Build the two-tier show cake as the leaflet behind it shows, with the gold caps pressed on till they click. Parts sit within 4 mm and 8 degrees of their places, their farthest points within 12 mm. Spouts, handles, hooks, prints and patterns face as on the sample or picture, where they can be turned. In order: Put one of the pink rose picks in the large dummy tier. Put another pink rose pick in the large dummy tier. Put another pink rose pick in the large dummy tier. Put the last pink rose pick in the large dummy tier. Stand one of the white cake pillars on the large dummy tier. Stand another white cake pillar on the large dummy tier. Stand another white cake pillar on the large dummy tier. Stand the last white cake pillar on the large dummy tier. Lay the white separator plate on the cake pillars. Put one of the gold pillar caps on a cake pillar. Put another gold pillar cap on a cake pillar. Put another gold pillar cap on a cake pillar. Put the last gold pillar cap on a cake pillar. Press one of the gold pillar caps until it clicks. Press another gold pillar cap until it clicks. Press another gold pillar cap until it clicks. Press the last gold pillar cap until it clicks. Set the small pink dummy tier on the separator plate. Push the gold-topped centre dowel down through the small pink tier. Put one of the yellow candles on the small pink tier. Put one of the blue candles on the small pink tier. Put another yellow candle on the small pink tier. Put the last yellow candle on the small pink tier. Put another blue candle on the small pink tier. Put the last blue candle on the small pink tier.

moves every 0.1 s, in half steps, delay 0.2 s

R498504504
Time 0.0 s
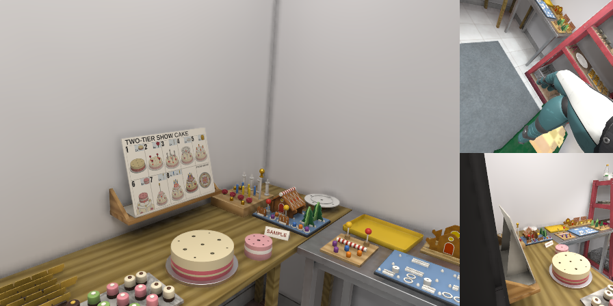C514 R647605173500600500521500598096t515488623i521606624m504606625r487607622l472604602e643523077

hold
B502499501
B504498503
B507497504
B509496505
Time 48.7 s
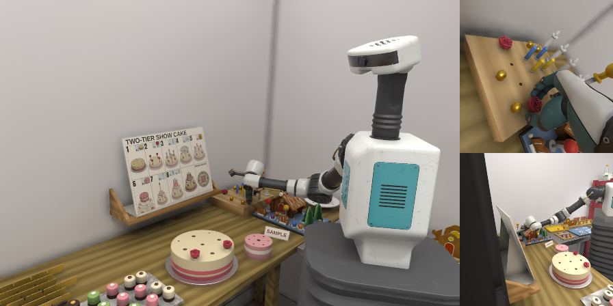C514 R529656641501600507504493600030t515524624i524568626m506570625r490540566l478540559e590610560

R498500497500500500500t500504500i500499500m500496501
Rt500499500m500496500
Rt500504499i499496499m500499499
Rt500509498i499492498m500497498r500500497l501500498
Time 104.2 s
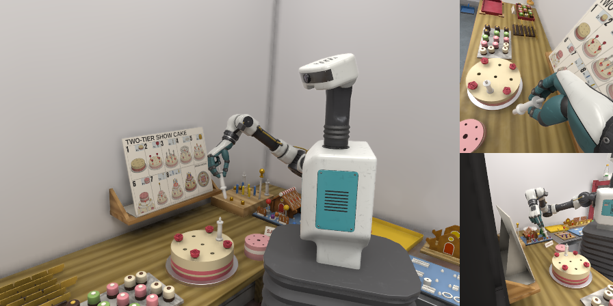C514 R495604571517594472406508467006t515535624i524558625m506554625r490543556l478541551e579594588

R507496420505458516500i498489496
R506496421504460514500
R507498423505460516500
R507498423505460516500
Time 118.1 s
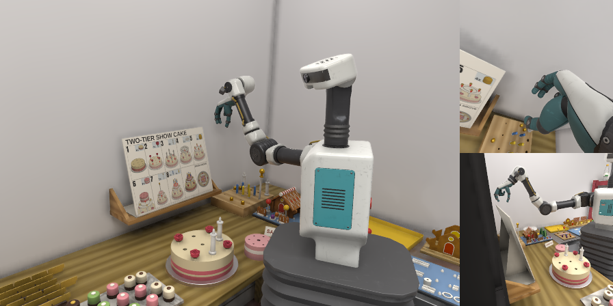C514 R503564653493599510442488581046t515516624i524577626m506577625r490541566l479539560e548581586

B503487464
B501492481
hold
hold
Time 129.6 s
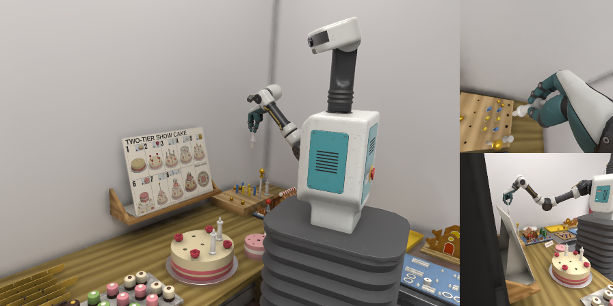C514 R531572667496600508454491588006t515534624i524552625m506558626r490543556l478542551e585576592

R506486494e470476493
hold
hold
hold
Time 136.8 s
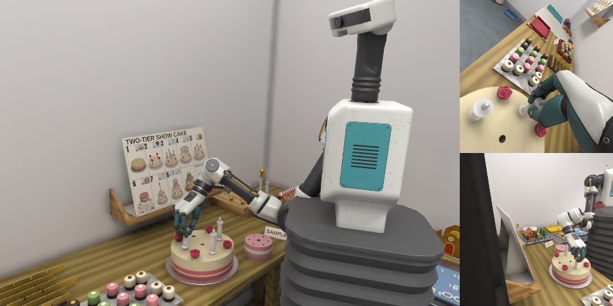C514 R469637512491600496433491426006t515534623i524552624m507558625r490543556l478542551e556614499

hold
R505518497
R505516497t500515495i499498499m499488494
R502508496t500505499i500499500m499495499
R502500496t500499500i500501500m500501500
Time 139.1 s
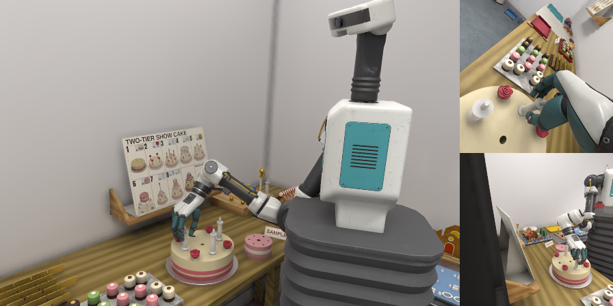C514 R469638511492600496433492426029t515525624i524569626m506568625r490540566l479539559e556614499

R500444496
R500440496
R501450494
R501466494
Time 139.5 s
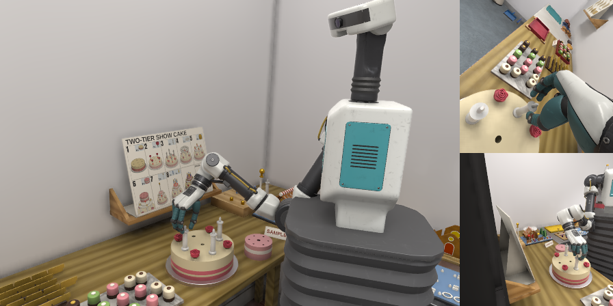C514 R469628512492600496433492427029t515525624i524569626m506568625r490540566l479539560e553612499

R501482494
hold
hold
hold
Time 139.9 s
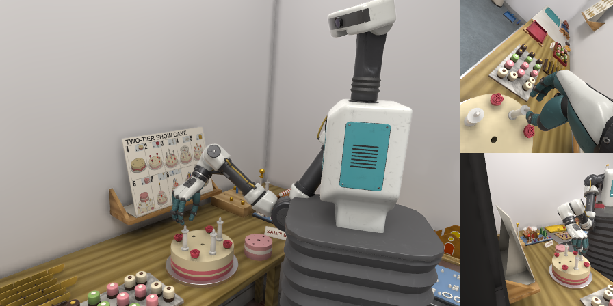C514 R469623512492600496433492426029t515525624i524569626m506568625r490540566l479539560e551611499

B502499496
B508497482
B516493465
B521491455
B520490459
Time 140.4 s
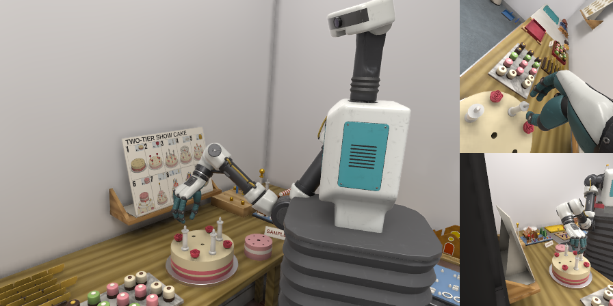C514 R470623518492600497429492430029t515525624i524569626m506568625r490540566l479539560e550611502

B513493475
hold
hold
hold
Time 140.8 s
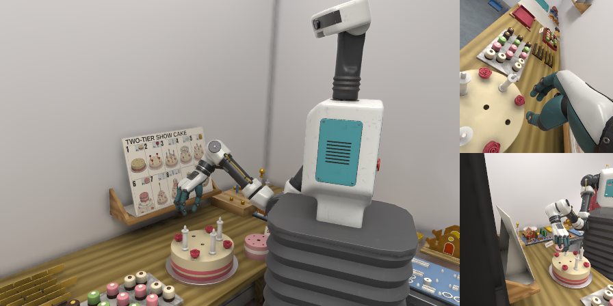C514 R469624533492600497424492436028t515525624i524569626m506568625r490540566l479539560e550612509

hold
hold
hold
hold
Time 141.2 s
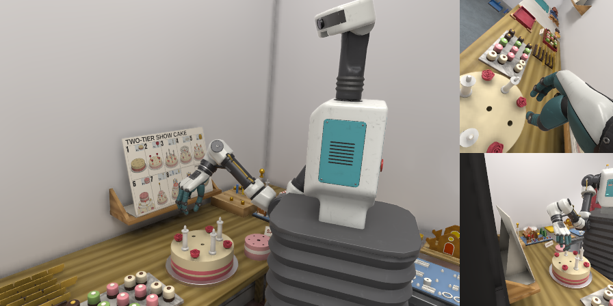C514 R471623531491600497424492436028t515525624i524569626m506568625r490540566l479539560e550612508

hold
hold
hold
hold
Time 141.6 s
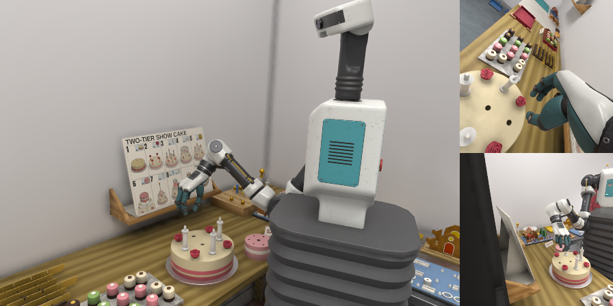C514 R470624531492600497424492436028t515525624i524569626m506568625r490540566l479539560e550612509

R507478507500506500500t500494500i500506499m500506500
R509458523500512500500
R516440553500520500500i500505500
R522442578500524500500m500502500
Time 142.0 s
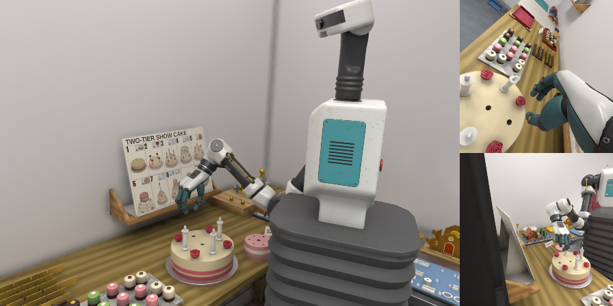C514 R471621533492600497423492437033t515522624i524571625m506571625r490540566l479539560e550612509

R527446601500528500500
R527452608499528498500
R525458614499528498500
R524460612500530500500
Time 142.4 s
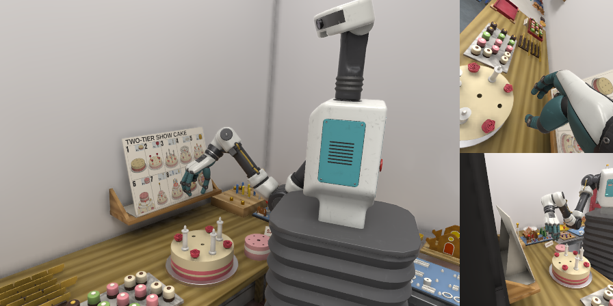C514 R474611548491600498413492451040t515519624i524575626m506574625r490540566l479539560e553610525

R525464614500530500500
R526466611500530500500
R527468613500532500500
R530470613500532500500
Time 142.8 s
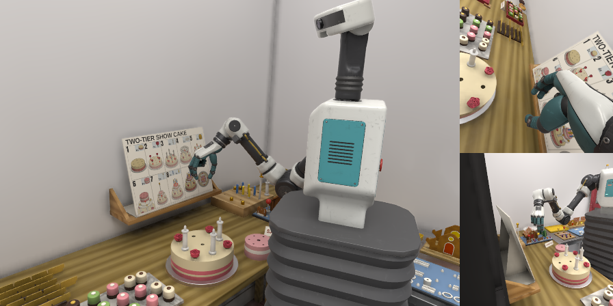C514 R479603571492600499406492468040t515519624i524575626m506574625r490540566l479539560e562604548

R531472615500532500500
R535474615499534498500
R537476613500534500500
R541476613502534499500
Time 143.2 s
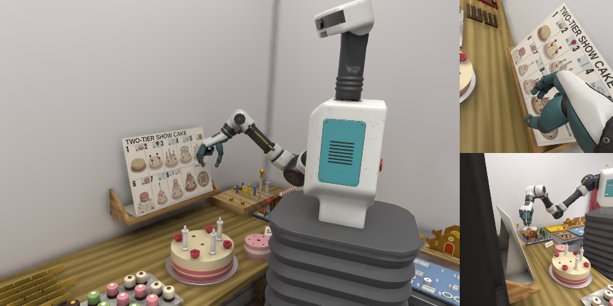C514 R484598593492600500401492488040t515519624i524575626m506574625r490540566l479539560e571594564

R546480613502534499500
R549484611499536498500
R555488609500536500500
R560492606500536500500
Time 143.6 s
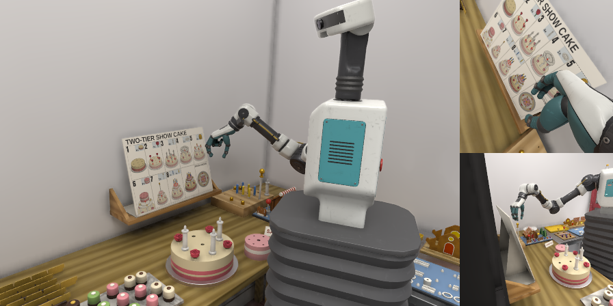C514 R492593618493600501401493514040t515519624i524575626m506574625r490540566l479539560e580582574

R568498604502538499500
R575504599501538497500
R581510593502538499500
R588516589500540500500
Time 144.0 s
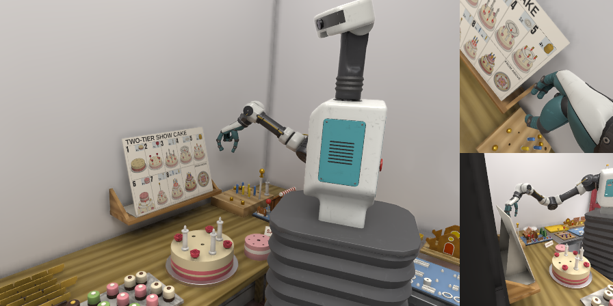C514 R504593639494600502407494537040t515519624i524575626m506574625r490540566l479539560e587575579

R595526582500542500500
R599534573502542499500
R603542561502540499500
R608550553502540499500
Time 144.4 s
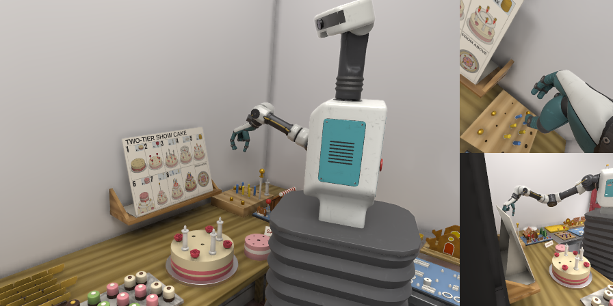C514 R519597656495600502420495560040t515519624i524575626m506574625r490540566l479539560e596570581

R611558542501542497500
R609566532501544497500
R604574520502544499500
R599582512502544499500
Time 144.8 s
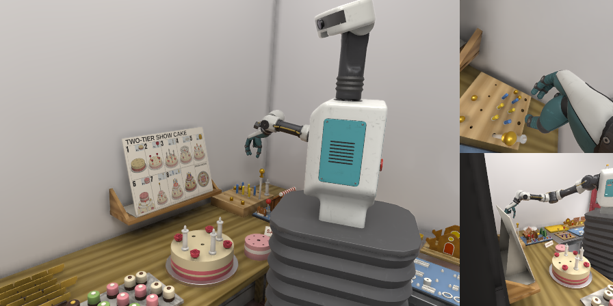C514 R535607666497600503435496576040t515519624i524575626m506574625r490540566l479539560e605565582

R588590505502544499500
R572594498502542499500
R547582492500532500500
R526560489502520499500
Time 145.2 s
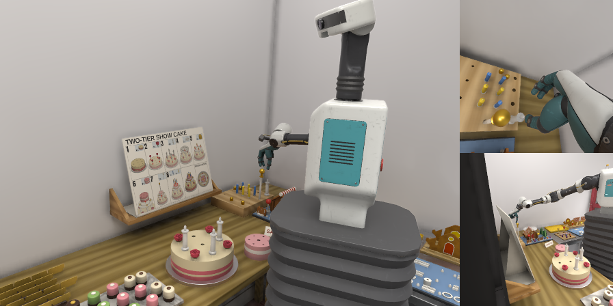C514 R550623670499600503458497591040t515519624i524575626m506574625r490540566l479539560e613564580

R512530488503510501500
hold
hold
R512492493
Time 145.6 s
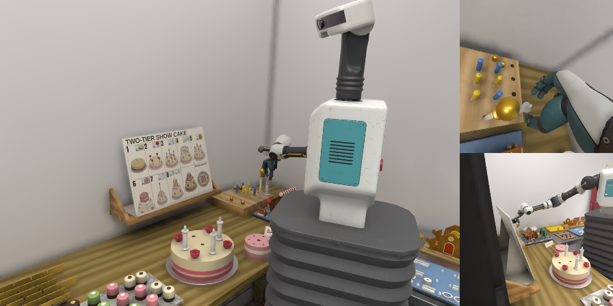C514 R553635670499600503470497595040t515519624i524575626m506574625r490540566l479539560e610576576

hold
R510510494t500506500i500494500m500495500
R510540494
R508558490i500494500
R507552489t500504500i500494500m500495500
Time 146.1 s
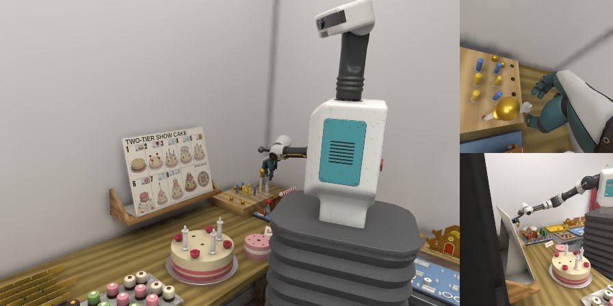C514 R553637670499600503470497595035t515521624i524572626m506572625r490540566l479539560e608579575

R505528490t500504500i500494500m500495500
R508510490t500504500i500494500
Rt500504500i500494500m500495500
Rt500504500i500494500m500495500
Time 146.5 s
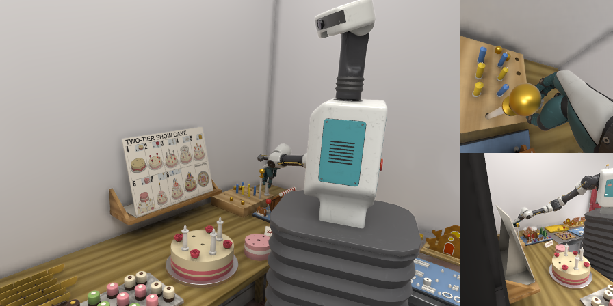C514 R553646670499600503470497595023t515527624i524564626m506566625r490540566l479539560e603584572

Rt500504500i500494500m500495500
Rt500504500i499493500m500495500
Rt500505500i499493500m500495500
R509492492t500500499m500495500
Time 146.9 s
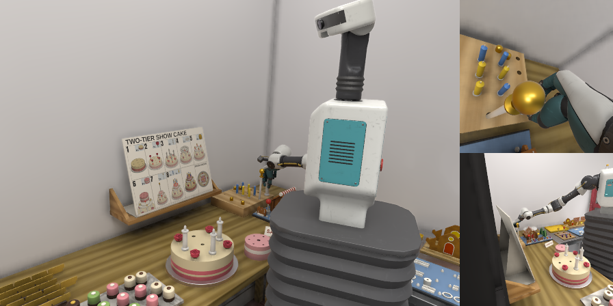C514 R553646670499600503470497595012t515531624i524557626m506560625r490540566l479539560e603584572

Rt501508497i499495497m500497498r500500499l500500499
Rt502518494i498492496m500495496r500500497l500500498
Rt503525491i497490495m499492495l501500497
R508488490r500500497
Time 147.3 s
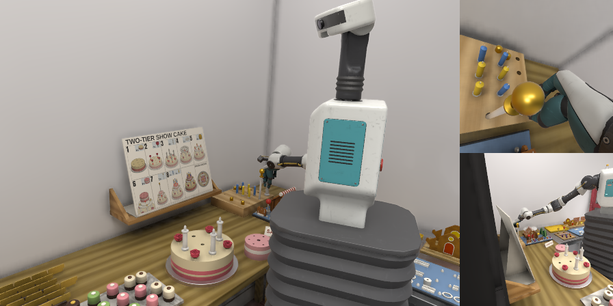C514 R553646670499600503470497595009t515532624i524554626m506558625r490540565l479539559e603584572

R509474492t502521492i497489495m499490495r500500497l501501497
R509456492i498488495r500500497
R510442494r500500497l500500498
R510434494r500500497l500500498
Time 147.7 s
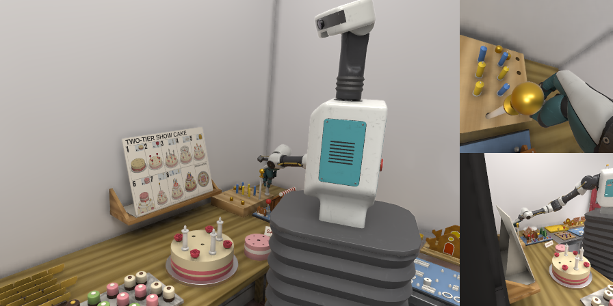C514 R553646670499600503470497595007t515535624i523555626m505558625r490540562l479539556e604584573

R503418493500494500500
R492402491500486500500i497491496r500501498l500501498
R468392489502478499500
R447396483502474499500
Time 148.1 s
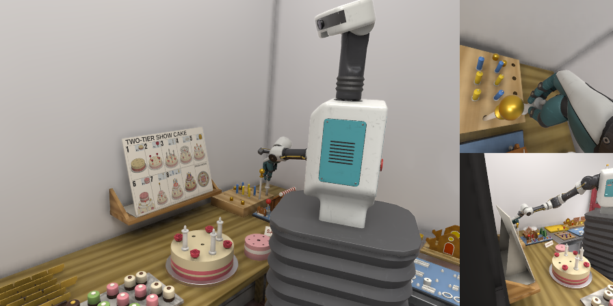C514 R552633670499600503467497594006t515535623i524553625m505558625r491540559l479540553e611573577

R426404475501472502500m500489495r499501499l500501499
R415416465501470502500
R409430455501470502500
R408440446501468502500r500501499l500501499
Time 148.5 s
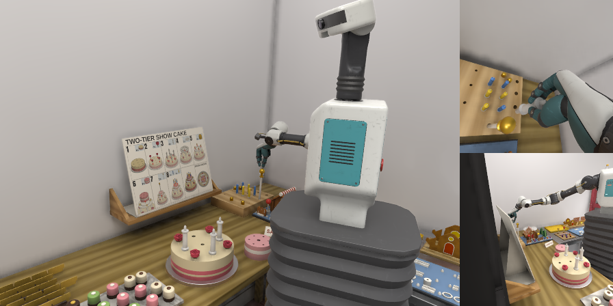C514 R542617669499600503454497589006t514535623i524553625m505559625r490541558l479541552e608569580

R407452437501468502500
R408460427501468502500
R412470418500468500500
R418476412500468500500
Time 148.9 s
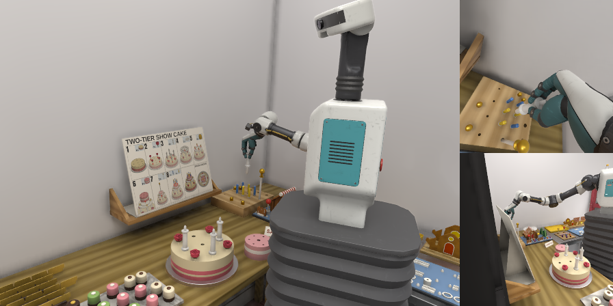C514 R523606660498600502436497577006t514535623i523553625m505558625r490542556l478542551e596574579

R424484406500468500500
R428492399501466502500
R435498394501466502500
R440504391498464501500
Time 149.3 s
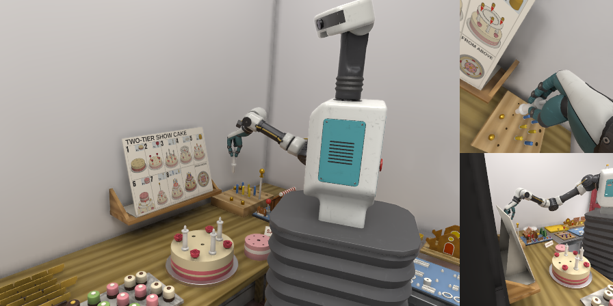C514 R505601642498600502420497559006t514535623i523553625m505558625r490542556l478542551e584582575

R446508385498464501500
R450512385500464500500
R455516382500462500500
R459518380500462500500
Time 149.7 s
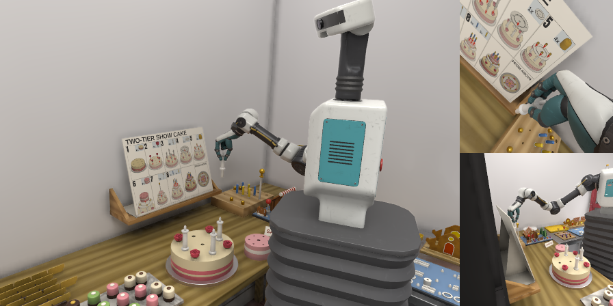C514 R494601625497600502409497542006t514535623i523553625m505558625r490542556l478542551e579587571

R464520377497460499500
R468522379499460498500
R470526378499460498500
R472528379500460500500
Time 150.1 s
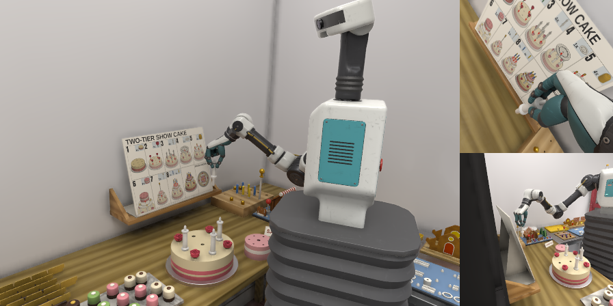C514 R486605600497600501401497515006t514535623i523553625m505558625r490542556l478542551e572597561

R476530376498460501500
R476530376500458500500
R477532375500458500500
R477534375500456500500
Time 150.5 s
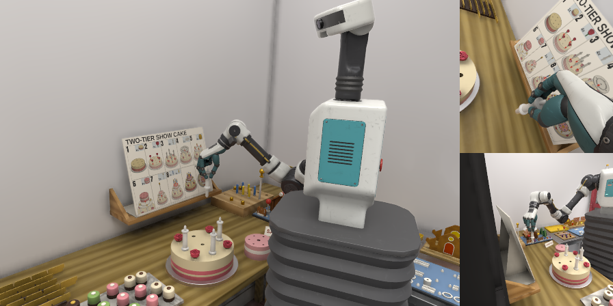C514 R481610578496600500401496489006t514535623i523553625m505558625r490542556l478542551e565606547

R479534379500458500500
R481536380500458500500
R479538386500458500500
R479540393499460498500
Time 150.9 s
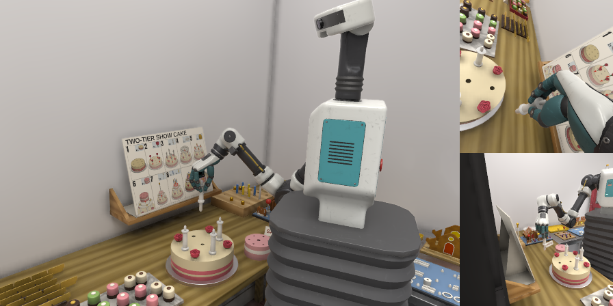C514 R477616555497600499407496462006t514535623i523553625m505558625r490542556l478542551e557611528

R483540419500468500500
R488538446500478500500
R496526474500488500500
hold
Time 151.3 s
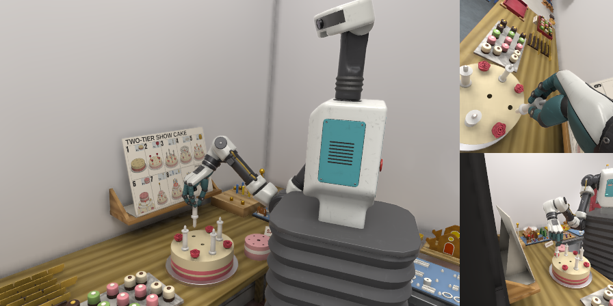C514 R474622539497600498418496443006t514535623i523553625m505558625r490542556l478542551e552612515

hold
hold
R505506492504500500500
R507512489t501520493r500501499
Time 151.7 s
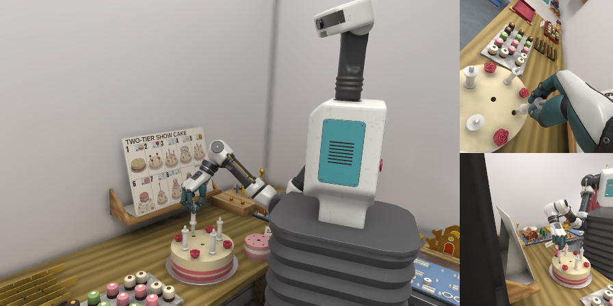C514 R473625536497600497421496439006t514535623i523553625m505558625r490542556l478542551e552612513

R507522489504500500500
R503526493
R501536494
R502542496
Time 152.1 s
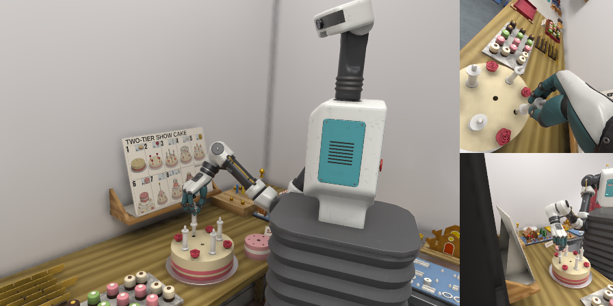C514 R474628535498600500421498439006t514535624i523553625m505559625r490543556l478542551e553613511

R504548495
R504554495
R504552495
R504546495
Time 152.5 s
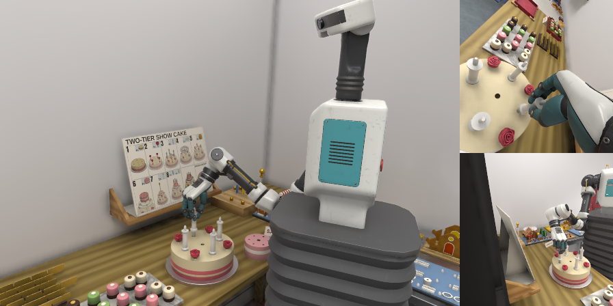C514 R474633535497600500421498439005t514535624i523553625m505559625r490543556l478542551e555614510

R504532495
Rt503519493m501488495
Rt504520492i498490496m501490496
hold
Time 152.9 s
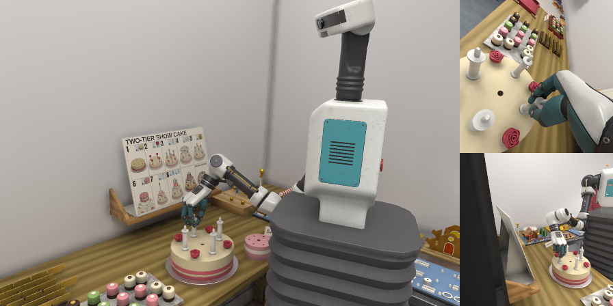C514 R474638535496600500421497439005t514535624i523552625m505559624r490543556l478542551e557615510

hold
R504512495t501510497i498495498m500494498
R502504496t499500500i499500500m500499500
R501502494t500497500i500503500m500502500
Rt500496500i500504500m500504500
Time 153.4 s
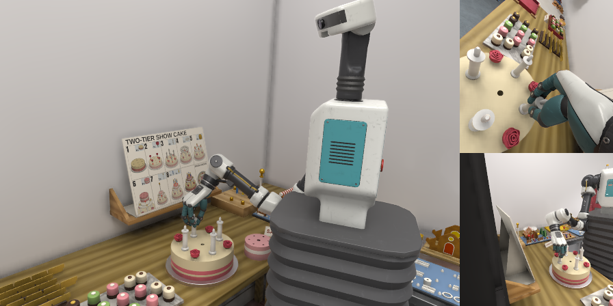C514 R474638535496600500421497439005t515535623i524552625m506559625r490543556l478542551e557615510

R502502496t500491500i502514500m500509500r500499502l500499501
Rt501491501i501517500m500510500r500498506l501497503
Rt501495501i499513500m500505500r500499504l500499504
Ri498505500r500499503l500499503
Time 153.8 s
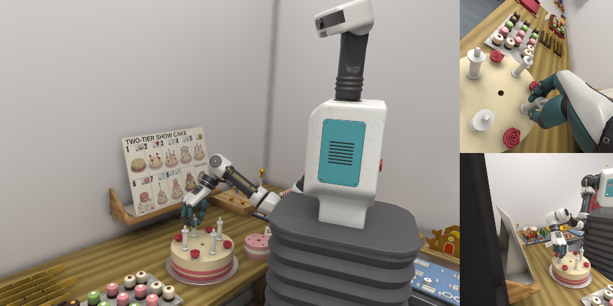C514 R474639535498600500421498439020t514528624i525561625m506566625r490542556l478542551e557615510

Ri499499500m500498500r500499505l500499506
R500490496
R500470496r500500504
R500444496i500500501
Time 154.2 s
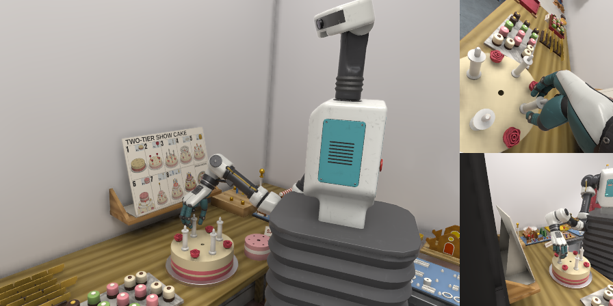C514 R474638535498600500421498439029t515525625i524569625m506569625r490540563l478539557e557615510

R501424494r500500501
R501422494
R499434494
R499458494
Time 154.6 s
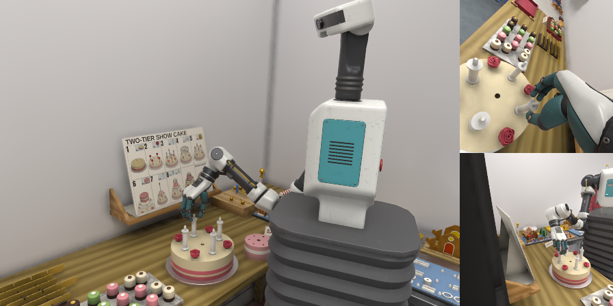C514 R474627536497600500421498439028t515525625i524569626m506568625r490540565l478539559e552613511

R501480494
R501494494
hold
hold
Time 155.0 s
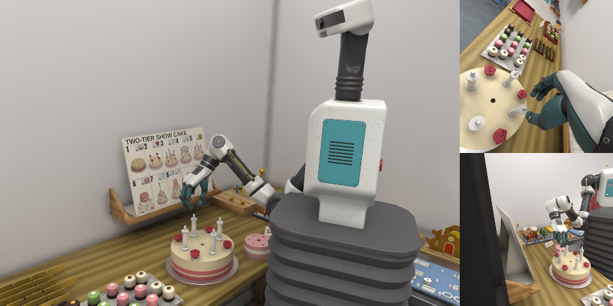C514 R474620535498600500421498439028t515525625i524569626m506568625r490540566l478539559e550611511

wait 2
B500500498
B500499490
B499499478
B499498466
B498498455
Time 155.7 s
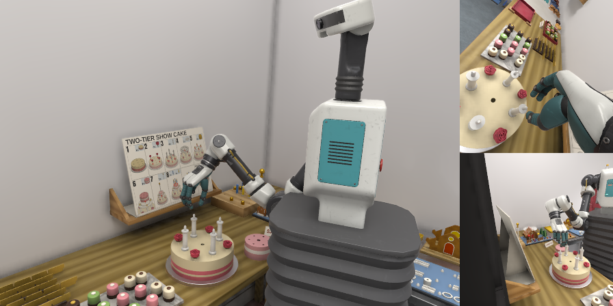C514 R475620537498600500420498441028t515525625i524569626m506568625r490540566l478539559e551611512

B498497445
B498497436
B499496429
B499495422
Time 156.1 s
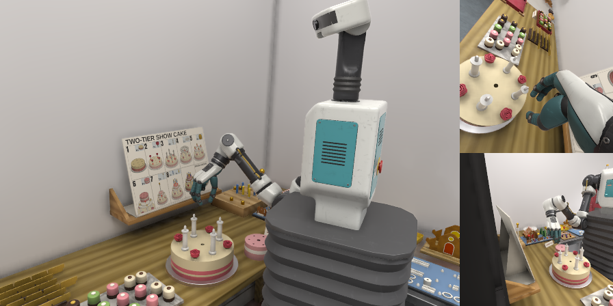C514 R484620547498600500414499450028t515525625i524569626m506568625r490540566l478539559e558612516

B498495417
B498495416
B498496416
R498498492 B498496418
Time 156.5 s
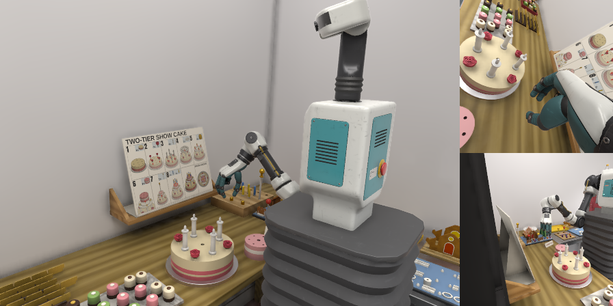C514 R511620569498600501404498472028t515525625i524569626m506568625r490540566l478539559e578612521

B498496420
B498496426
B498497433
B498497441
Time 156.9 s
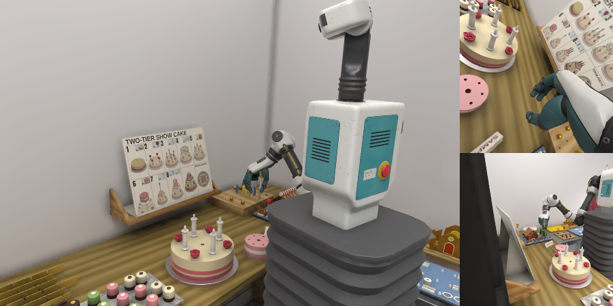C514 R535620580498600501400498492028t515525625i524569626m506568625r490540566l478539559e589612520

B498497449
B499497459
B499498471
B500499483
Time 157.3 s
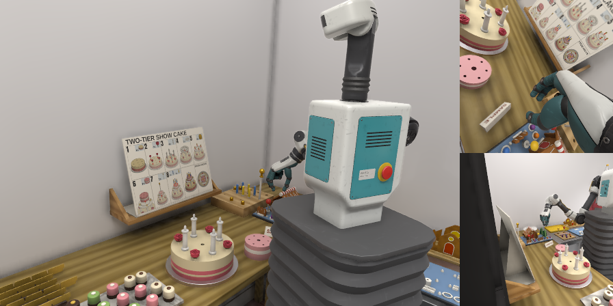C514 R558620586498600501401498510028t515525625i524569626m506568625r490540566l478539559e600612518

hold
hold
hold
hold
